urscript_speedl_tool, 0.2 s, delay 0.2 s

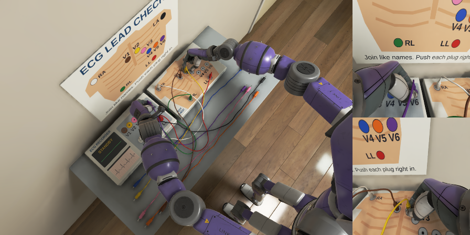R 38 998 532, -44 81 -40, -63 5 78, 2, tips 14 35 124, 17 58 125, 7 45 63, -10 44 55. L -131 984 358, 27 82 50, 88 0 -48, 2, tips 17 -34 124, 17 -59 125, 7 -44 63, -10 -42 56. Base. Camera 1054, -1 96 29, 100 1 0

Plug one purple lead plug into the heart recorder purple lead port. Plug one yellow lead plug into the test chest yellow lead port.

speedl(in_tool([-0.019, -0.018, -0.092, 0.02, -0.09, 0.02]), a=5) # right
rq_move(243) # right
set_thumb([-0.002, -0.007, 0.000]) # right
set_index([0.000, 0.000, 0.000]) # right
set_middle([0.000, -0.005, 0.025]) # right
set_ring([0.000, -0.010, 0.025]) # right
speedl(in_tool([-0.034, 0.020, -0.103, -0.02, -0.10, 0.03]), a=5) # left
rq_move(243) # left
set_thumb([-0.006, 0.009, 0.000]) # left
set_index([-0.005, -0.003, 0.000]) # left
set_middle([0.000, -0.003, 0.020]) # left
set_ring([0.000, 0.005, 0.020]) # left
set_base([0.000, 0.000, 0.00])
